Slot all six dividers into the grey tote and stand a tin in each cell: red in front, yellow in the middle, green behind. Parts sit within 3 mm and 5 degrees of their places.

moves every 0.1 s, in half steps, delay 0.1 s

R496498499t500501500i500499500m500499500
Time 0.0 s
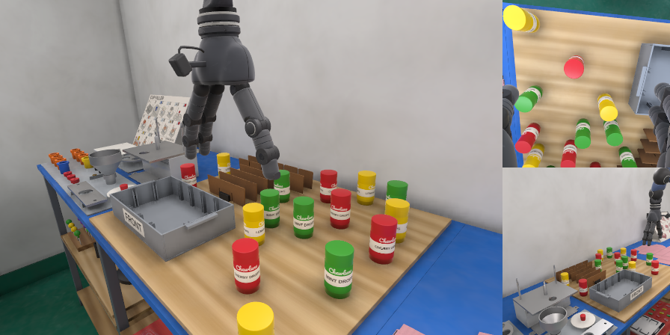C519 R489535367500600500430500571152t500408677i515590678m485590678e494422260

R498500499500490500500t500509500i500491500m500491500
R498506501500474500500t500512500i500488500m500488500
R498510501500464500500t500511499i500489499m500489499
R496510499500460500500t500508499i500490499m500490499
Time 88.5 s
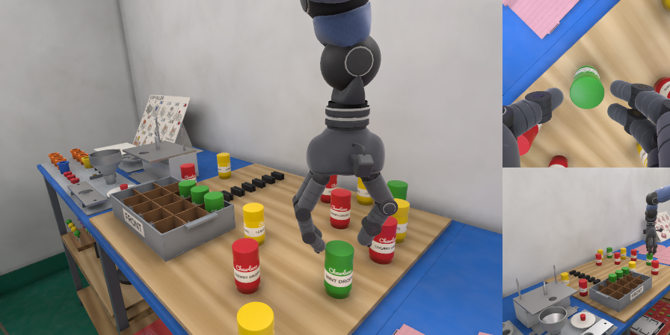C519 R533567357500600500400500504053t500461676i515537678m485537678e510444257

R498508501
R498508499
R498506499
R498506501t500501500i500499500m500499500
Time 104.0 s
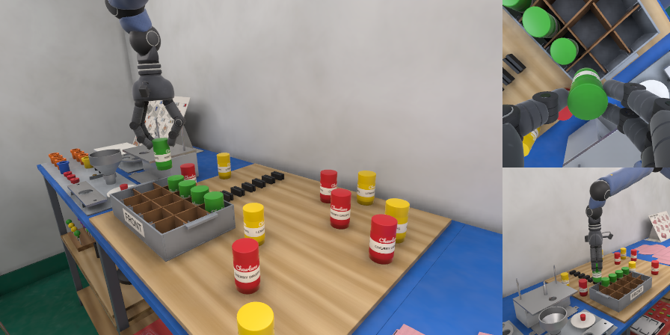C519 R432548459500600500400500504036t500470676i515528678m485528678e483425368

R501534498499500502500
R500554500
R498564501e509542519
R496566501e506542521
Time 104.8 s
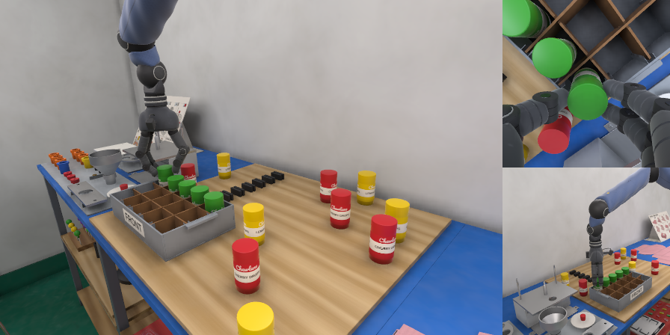C519 R432569459499600500400499504036t500470676i515528678m485528678e486438374

R498516499
R498506499
hold
hold
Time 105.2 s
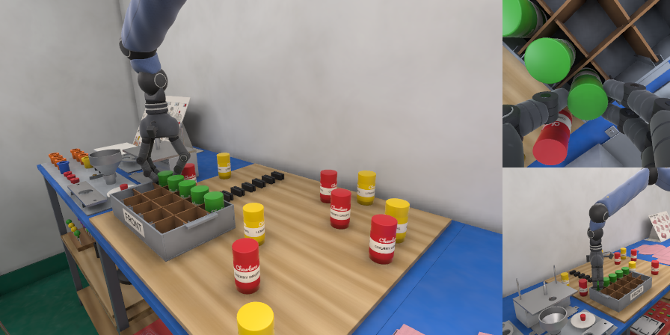C519 R432573459499600500400499504036t500470676i515528678m485528678e487441375

R498500501t500507498i500494498m500495498
R498502501t500499500i500499500m500499500
Rt500498500i500502500m500502500
Rt500498500i500503500m500503500
Rt500497500i500504500m500504500
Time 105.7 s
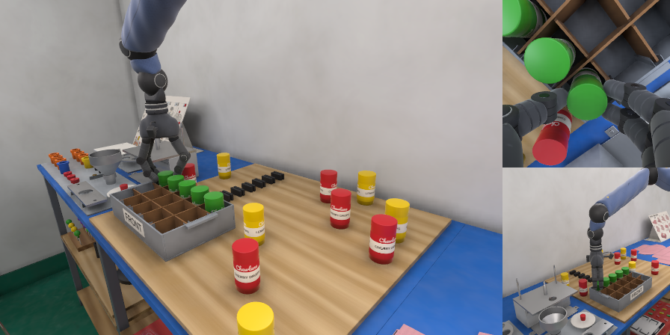C519 R432573459499600500400499504039t500468676i515529678m485529678e487441375

Rt500493500i500508500m500507500
Rt500494500
Ri500504500
R498494499t500499500
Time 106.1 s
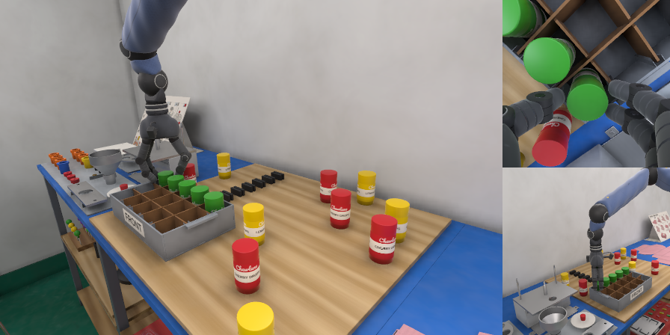C519 R432573459499600500400499504051t500462676i515536678m485535678e487441375

R498474499
R499452498
R513434485
R530428469e514454448
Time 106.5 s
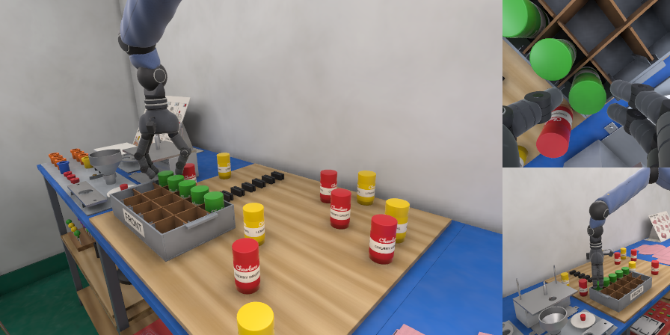C519 R433568458499600500400499504054t500461676i515537678m485537678e487438373

R553448447e528462429
R570472433
R579490424
R579498424
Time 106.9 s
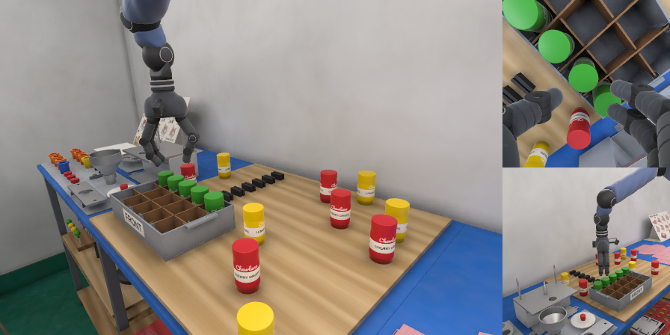C519 R444557448499600501400499504054t500461676i515537678m485537678e493430358

R577502425e538498415
R574504426
R577506425499500498500
R577508425e532508416
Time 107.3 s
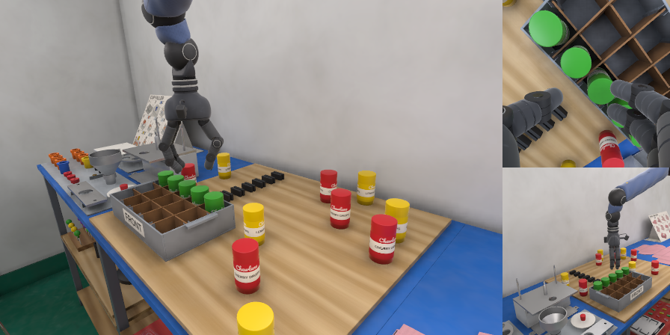C519 R461558431499600501400499504054t500461676i515537678m485537678e502430338

R576510427e527508416
R577512425e524508413
R574514426
R574514428
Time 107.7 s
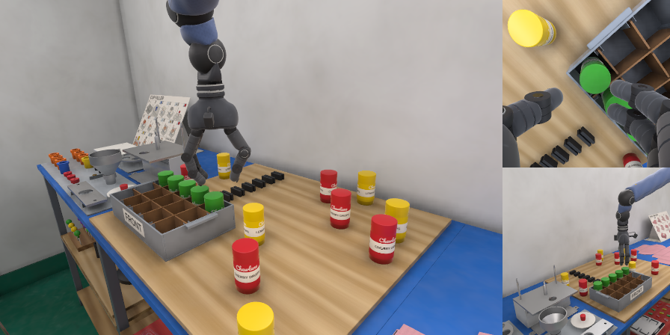C519 R479561415499600501400499504054t500461676i515537678m485537678e508431318

R565516436
R553516447e510514445
R536514463
R521510479
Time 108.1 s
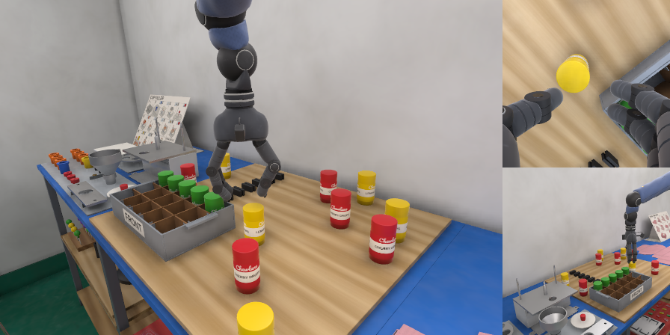C519 R494565400499600501400499504054t500461676i515537678m485537678e512435302

R509506490499502498500
hold
hold
hold
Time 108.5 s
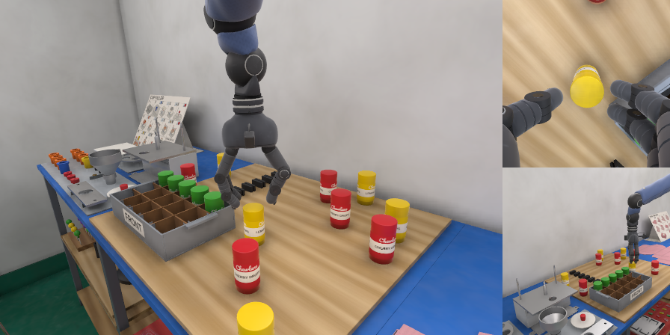C519 R497566397500600500400500505054t500461676i515537678m485537678e512436299

hold
hold
R498502499
R498508499
R498510501
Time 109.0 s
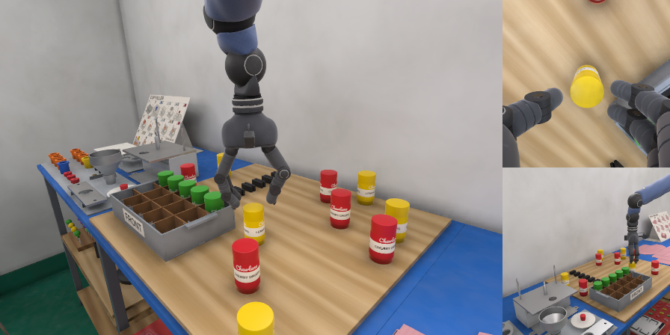C519 R497567397500600500400500505054t500461676i515537678m485537678e512436299

R498508501
R498508501
R498508501
R498508501
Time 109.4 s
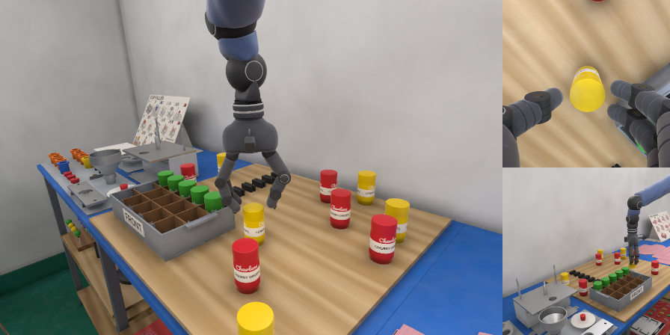C519 R497569397500600500400500505054t500461676i515537678m485537678e513438300

R498508501i500499500m500499500
R498508499t500505500i500494500m500495500
R496508499
R496506501i500494500m500495500
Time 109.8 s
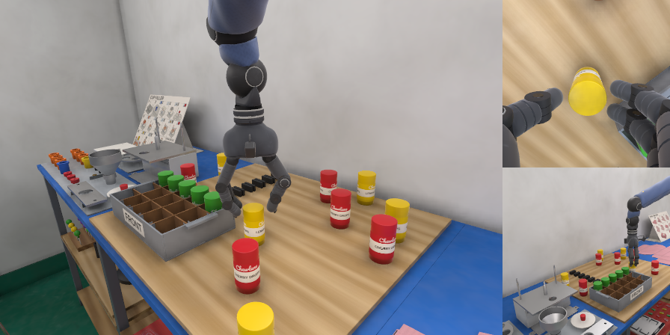C519 R497572397500600500400500505052t500462676i515536678m485536678e514439300

R498506501t500505500i500494500m500495500
R498504501i500494500m500495500
Rt500504500i500494499m500495500
Rt500501500i500498499m500499500
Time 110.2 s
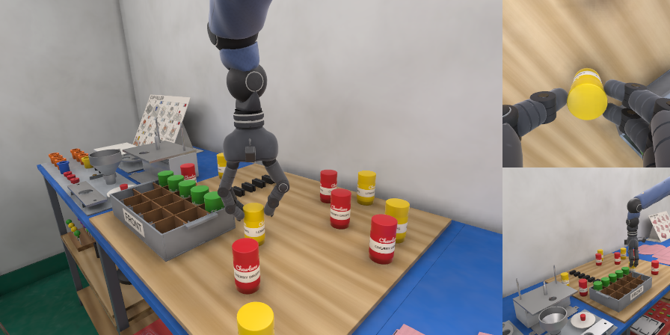C519 R497574397500600500400500505039t500468676i515529679m485530678e514441301

Rt500506498i500495498m500497499
Rt500511497i500492498m500493498
R496484501t500514496i500489497m500490497e497490497
R491462502e492476493
R478436504t500513496i500488497m500490497e486464492
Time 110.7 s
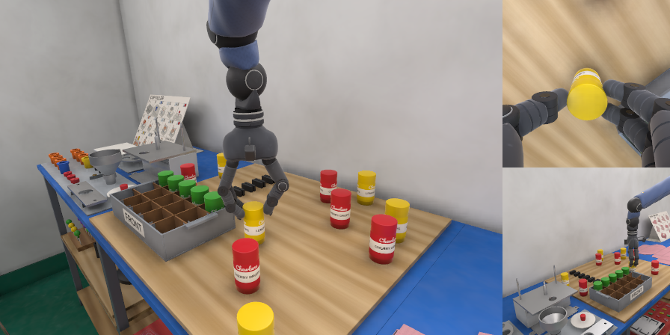C519 R497572397500600500400500505036t500469676i515528678m485528678e514439300

R458418506e483460493
R440414511e479454502
R427424514e478454512
R416434517e479460521
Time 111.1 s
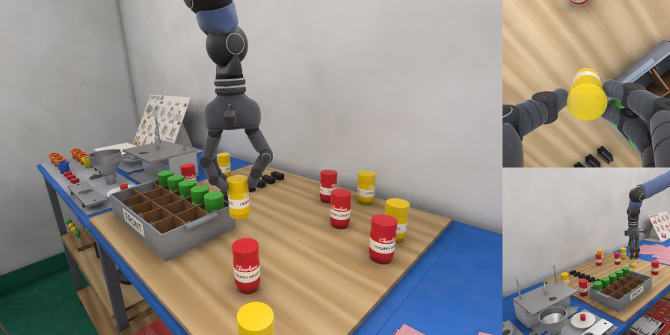C519 R487555399501600501400501505036t500469676i515528678m485528678e510430300

R409446519e479464527
R411464517
R419480513
R440498511
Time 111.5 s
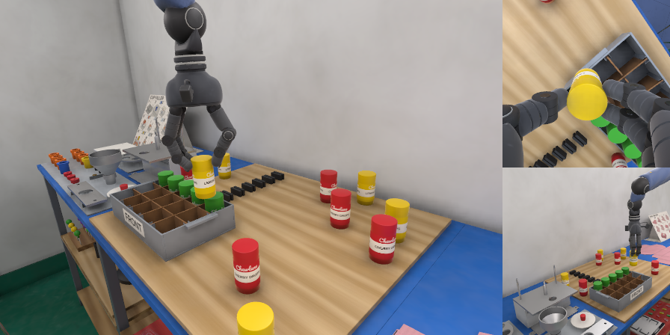C519 R469546402501600500400501505036t500469676i515528678m485528678e505421306

R464512508
R482512503
R492504500
hold
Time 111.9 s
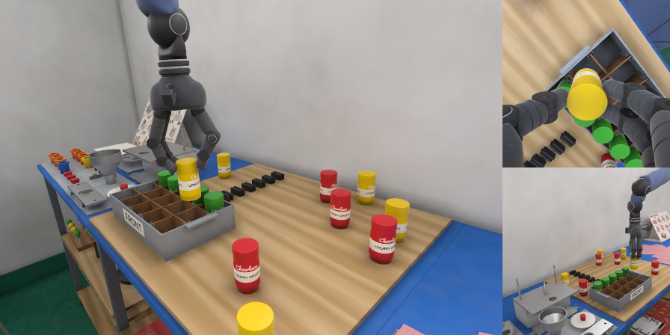C519 R462548404500600500400500505036t500469676i515528678m485528678e504421311

hold
R498500501
R498514501
R498532499499500502500
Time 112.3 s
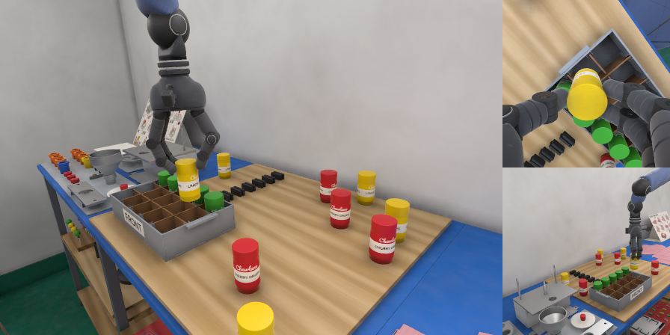C519 R462548403500600500400500505036t500469676i515528678m485528678e504422311

R498552499e514532515
R500564500
R498564501
R496558501
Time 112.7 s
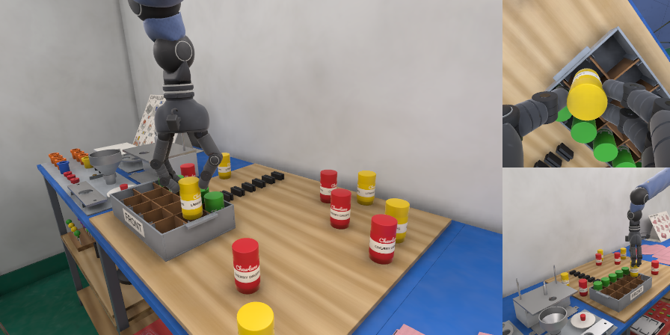C519 R462561403499600499400499505036t500469676i515528678m485528678e507428315

R496546501
R496536499
R498526499e504514507
R498518499e502510507
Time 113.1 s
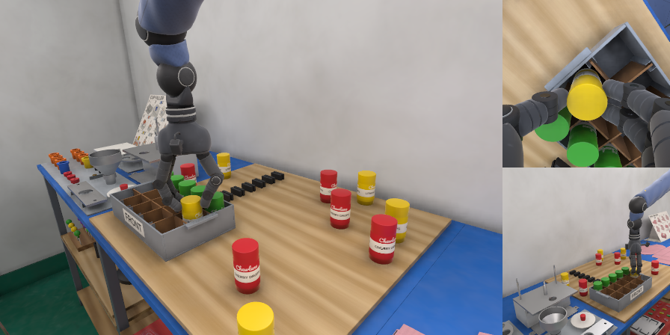C519 R462571403499600500400499505036t500469676i515528678m485528678e510436319

Re504510501
hold
hold
R498500501t500510497i500492498m500493498
Rt500503499i500497499m500498499
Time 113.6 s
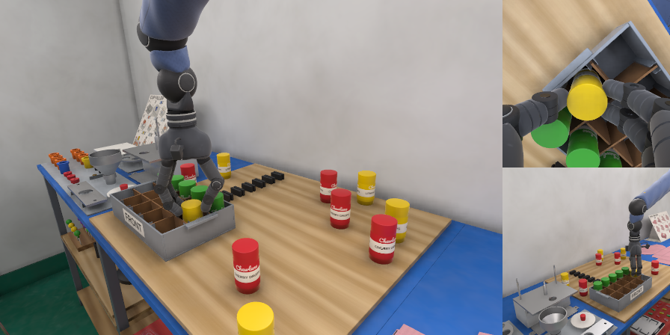C519 R462573403499600500400499505036t500469676i515528678m485528678e510437320

R498500499t500499500i500501500m500501500
Rt500498500i500502500m500502500
Rt500497500i500503500m500503500
Rt500496500i500504500m500504500
Rt500493500i500508500m500507500
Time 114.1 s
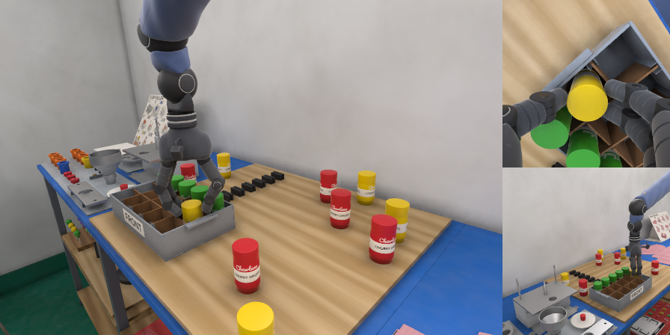C519 R462573403499600500400499505042t500466676i515531678m485531678e511437320

Rt500496500i500506500
hold
R498494501
R498476501
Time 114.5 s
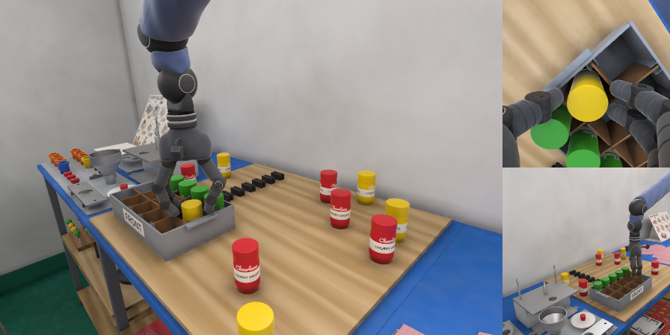C519 R462573403499600500400499505053t500462676i515537678m485537678e511437319

R496454505
R498440527
R502440555
R504462583e476480558
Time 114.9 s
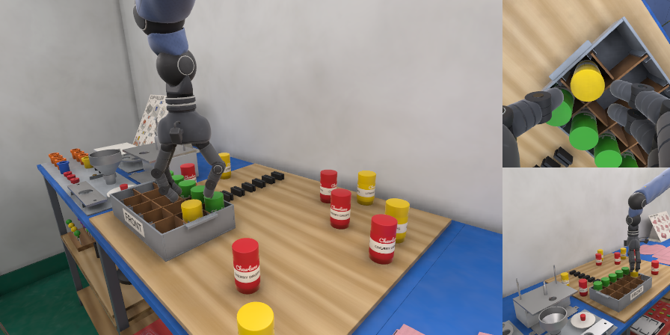C519 R463563407499600500400499505053t500462676i515537678m485538678e509433319

R505484602
R507494611
R507496611501500498500
R505498608e470508585
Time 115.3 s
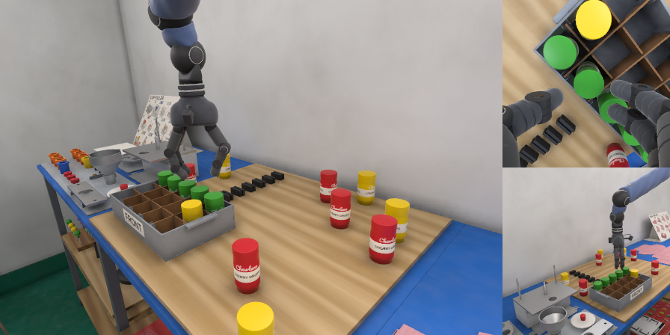C519 R465560429499600499400499505053t500462676i515537678m485538678e504430334

R506500606
R507502609
R507504609
R507506611e460520584
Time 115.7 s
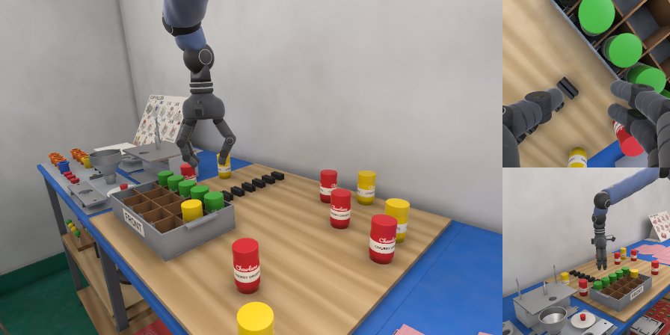C519 R466560453499600499400499505053t500462676i515537678m485538678e497433353

R508506607e456520583
R506506606e454524584
R507506609
R507508609
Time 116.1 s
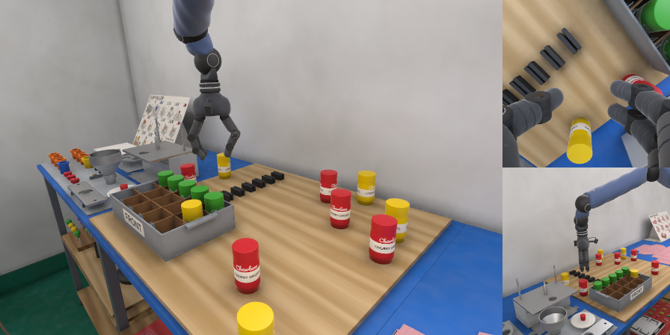C519 R468562477499600499400499505053t500462676i515537678m485538678e487437372

R506510604503500497500
R506510592
R504510576
R503512553
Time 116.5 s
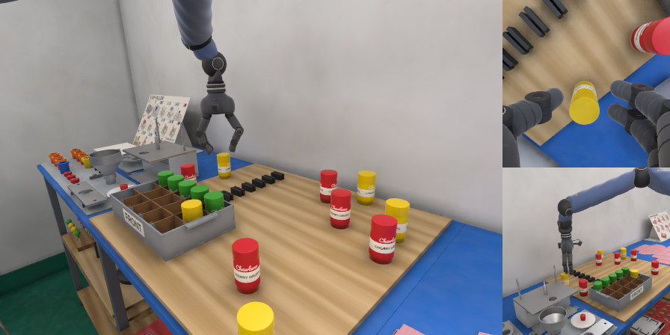C519 R470565498499600499400499505053t500462676i515537678m485538678e474444390

R502510534
R502504515
hold
hold
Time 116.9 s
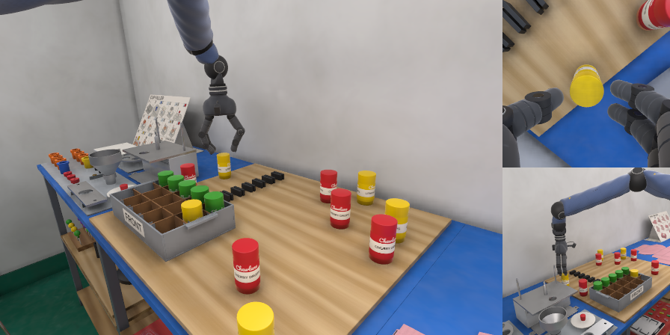C519 R471567505500600499400500505053t500462676i515537678m485538678e468449398

hold
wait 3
R499498498
hold
hold
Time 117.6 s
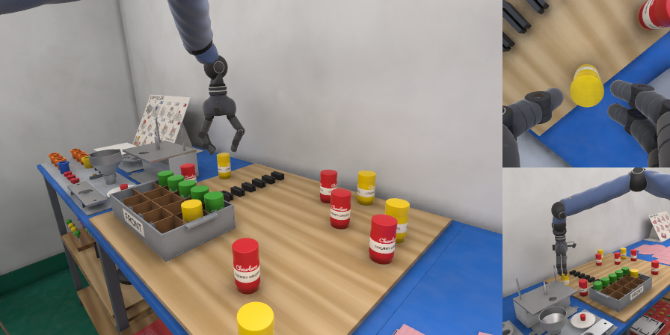C519 R471567505500600500400500505053t500462676i515537678m485538678e468448397

hold
R499500498
R499504498
R498508499
R498510499
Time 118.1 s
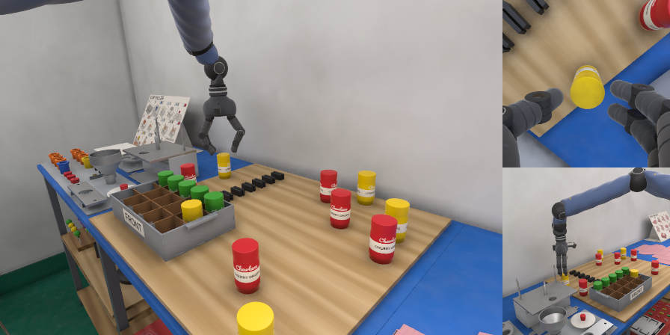C519 R471568504500600500400500505053t500462676i515537678m485538678e469449397

R498508499
R498508499
R498508499
R499508498
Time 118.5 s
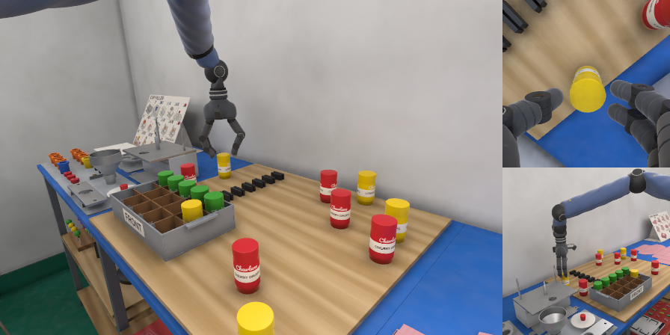C519 R471570505500600500400500505053t500462676i515537678m485538678e469450398

R499506498t500504501i500495500m500496501
R498506499e494506507
R496508499t500504500i500495500m500495500
R496506499t500505500i500495500m500494500
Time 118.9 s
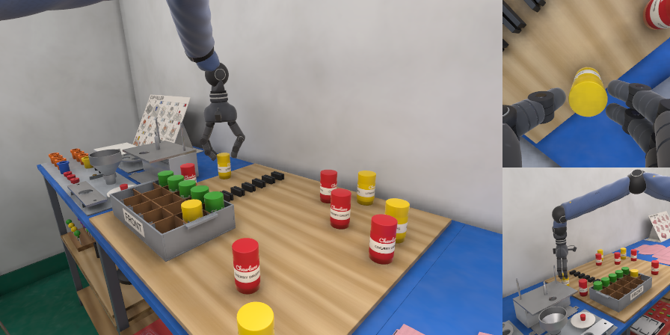C519 R471572505500600500400500505047t500465677i515533678m485535679e469451398

R498506499t500506500i500495500m500494500
Ri500495500m500495500
Rt500499500i500499500m500494500
Rt500504499i500497499m500497499
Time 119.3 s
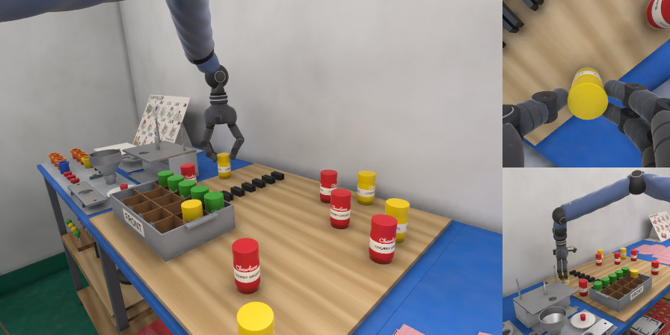C519 R471574505500600500400500505039t500468677i515530679m485530679e469452398

Rt500510497i500493498m500494498
R497494495t500515495i500491497m500492497
R495480482t500511497i500493498m500493498
R492466464t500511497i500492498m500492498
R487452438t500511497i500491498
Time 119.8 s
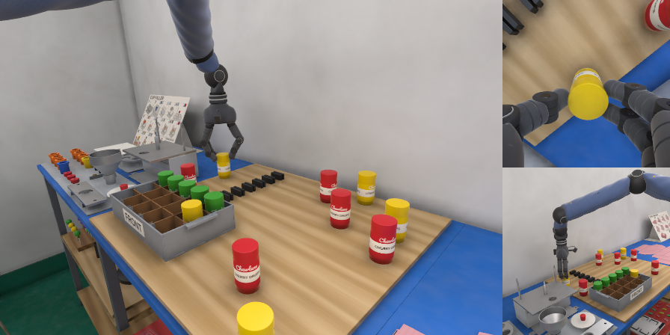C519 R470573503500600500400500505037t500470676i515529678m485529678e470451397

R483448416t500513496i500490497m500490497
R481446404t500514496i500489497m500489497
R477452401e546454422
R477454401e541458425
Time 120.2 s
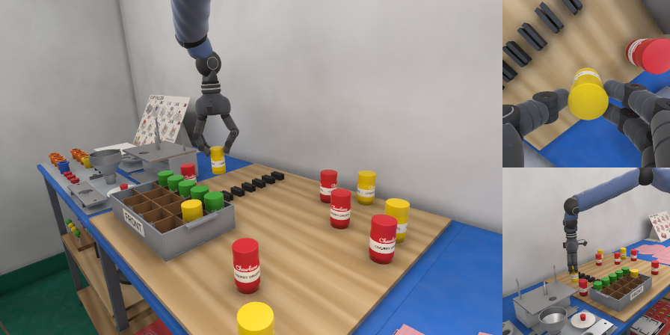C519 R467562487501600501400501505036t500470676i515529678m485529678e480440382

R477456401e539464424
R478460399e536466423
R477462401e533470424
R476462399e531472424
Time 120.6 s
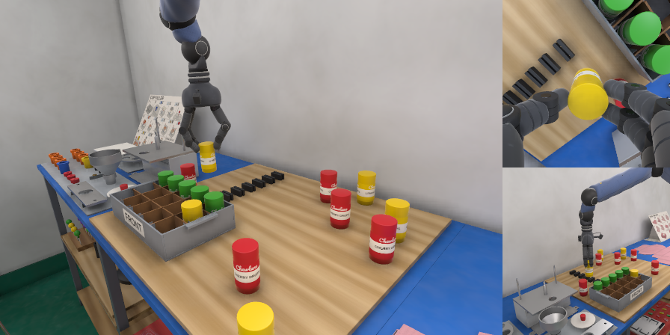C519 R463553465501600501400501505036t500470676i515529678m485529678e489430364

R477466397e527474423
R477470397e525476422
R477472397e526482420
R476476399e523484423
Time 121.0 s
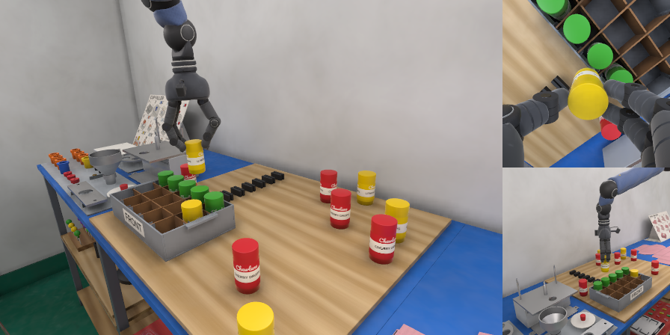C519 R458546443501600501400501505036t500470676i515529678m485529678e495423345

R475486401e520490427
R479498410e520498435
R483508426
R487518452
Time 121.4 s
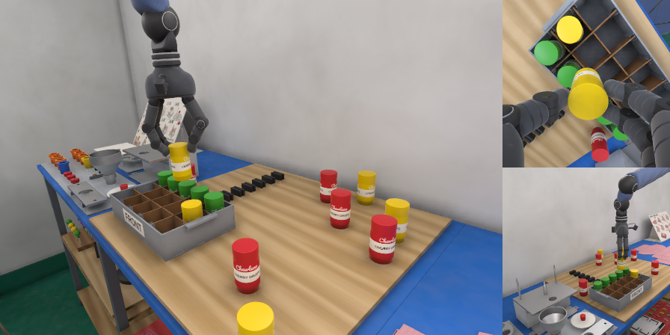C519 R454544421501600501400501505036t500470676i515529678m485529678e500420329

R492522479
R495514494
hold
hold
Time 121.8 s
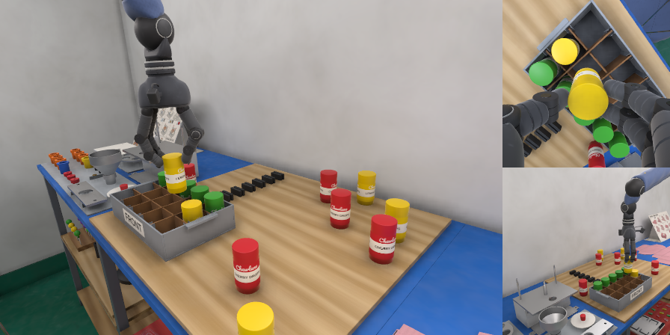C519 R452548415500600501400500505036t500470676i515529678m485529678e502423326

hold
hold
hold
R497498503
